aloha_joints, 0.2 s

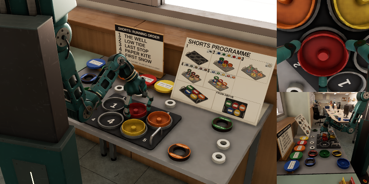R joints 20 7 111 -33 -94 -131, 400 -178 40, 0 0 -100, -21 98 0, 94, tips 0 -55 152, 48 28 153, -48 28 153. Torso joints 658. Base. Camera -874 -559 954, 81 24 -53, 26 -96 -2
[0.341, 0.121, 1.940, -0.583, -1.635, -2.287, 0.64, 0.000, -0.055, 0.152, 0.048, 0.028, 0.153, -0.048, 0.028, 0.153, 0.658, 0.000, 0.000, 0.000]

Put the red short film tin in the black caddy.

[0.341, 0.119, 1.937, -0.583, -1.629, -2.284, 0.65, 0.000, -0.057, 0.153, 0.049, 0.029, 0.153, -0.049, 0.029, 0.153, 0.658, 0.000, 0.000, 0.000]
